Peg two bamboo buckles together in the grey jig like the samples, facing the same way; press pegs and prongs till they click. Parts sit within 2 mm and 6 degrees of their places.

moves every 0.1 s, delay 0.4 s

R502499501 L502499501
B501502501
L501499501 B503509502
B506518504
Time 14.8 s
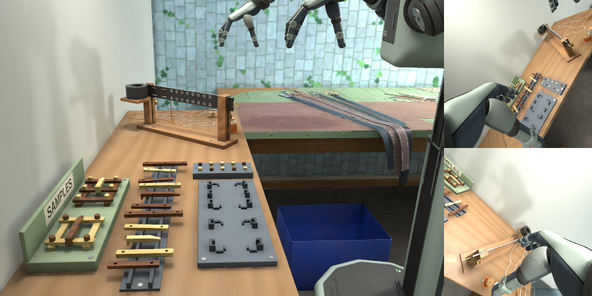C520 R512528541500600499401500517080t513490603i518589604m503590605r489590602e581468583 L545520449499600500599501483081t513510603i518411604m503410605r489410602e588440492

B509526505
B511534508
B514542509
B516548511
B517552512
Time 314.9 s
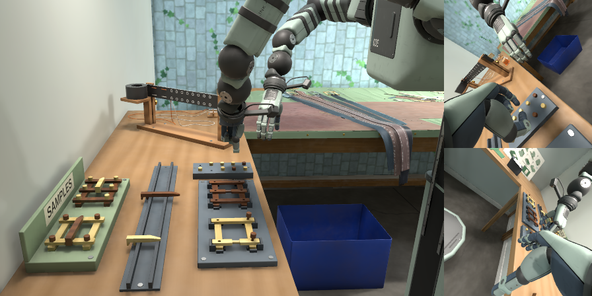C520 R535586514500600500461500408080t513490603i518589604m503590605r489590602e580503584 L506587475499600500504500400007t515474590i515446592m505463562r492466556e533479438

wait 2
Lt500501501i500500501
Lt500506507i499493508m499500509
Lt500518513i500481513m499494525
Lt500529513i502471511m498470539
Lt500529506i505474504m500451533
Lt498519500i505486499m501458517
Li504495499m501473503
Lm501488499
hold
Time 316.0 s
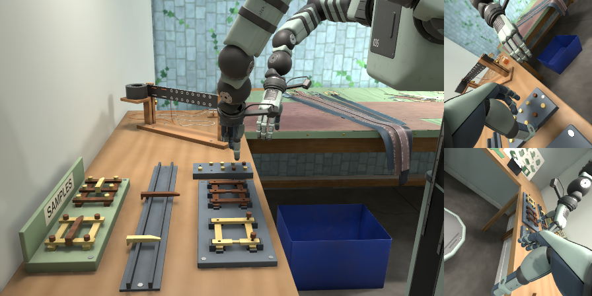C520 R535586514500600500461500408080t513490603i518589604m503590605r489590602e580503584 L506587475500600500505500400050t515497605i515420606m504449597r492466556e533479438

L501500499t500498501i500505501m500505500
Lt500494501i500509501m500510500
L500501499t500491501i500511500m500512500
L499502499t500489501i500511500m500511500
L499506499500501500500i500510500m500511500
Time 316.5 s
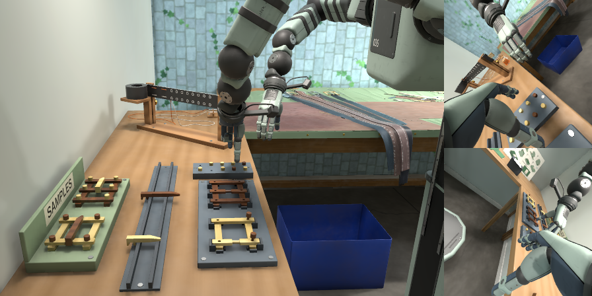C520 R535586514500600500461500408080t513490603i518589604m503590605r489590602e580503584 L506587475500600500505500400081t513510603i520411604m505411605r492466556e533479438

L499510499t500494499i500510500m500511500
L500513499t500496498i500511500m500511500
L500512499t500493499i500511500m500511500
L501508499t499491500i500511500m500511500
L501503499t499489500i500505500m500505500
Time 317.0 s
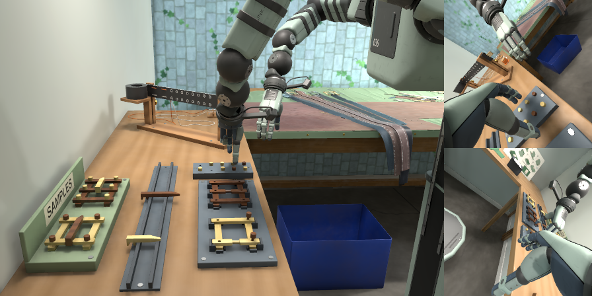C520 R535586514500600500461500408080t513490603i518589604m503590605r489590602e580503584 L506589475500600499504499400056t513497606i520429605m505429605r492466556e532481438

Lt500489500i500506500m500505500
Lt500489500m500504500
Lt500499500i500502500m500502500
Lt500495499i500505499m500505499r500500498
Lt500498500i500501500m500501500r499500500
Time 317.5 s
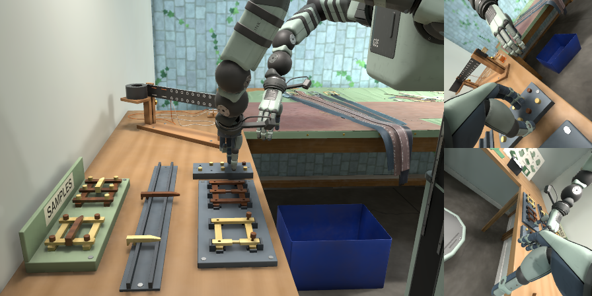C520 R535586514500600500461500408080t513490603i518589604m503590605r489590602e580503585 L505593475500600499504499400030t512486605i520443605m505443605r492466556e531486438

Lt500495500
Lt500498500i499500500m501500500r500500501
Lt500494499i500503499m500502499r500500498
Lt500499500i500499500m500499500r501500500
L501501500
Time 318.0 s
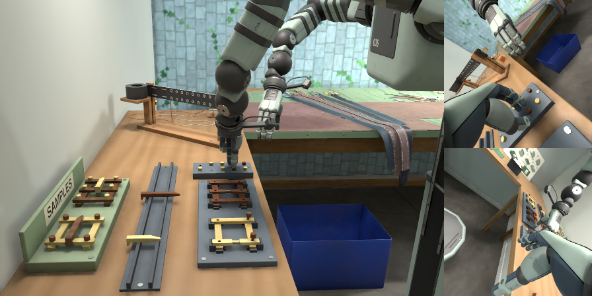C520 R535586514500600500461500408080t513490603i518589604m503590605r489590602e580503585 L505593475500600499504499400018t513478604i520448605m505448605r491466555e531486438

L501504500501500500500r500500501
L500506500
L500506499
L501505499
L501503499
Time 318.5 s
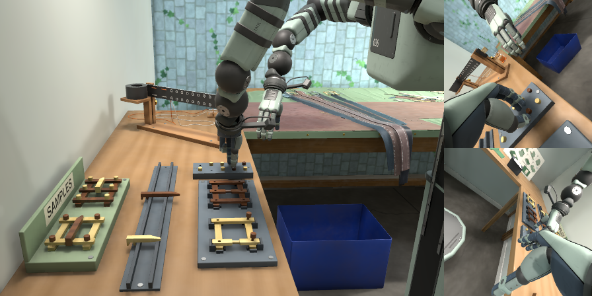C520 R535586514500600500461500408080t513490603i518589604m503590605r489590602e580503584 L505594475500600500504500400015t513475604i520447605m505447605r492466555e531486438

hold
hold
hold
L501501499500501499500t500497500i500503500m500503500
L501501499500502500500t500495500i500505500m500505500
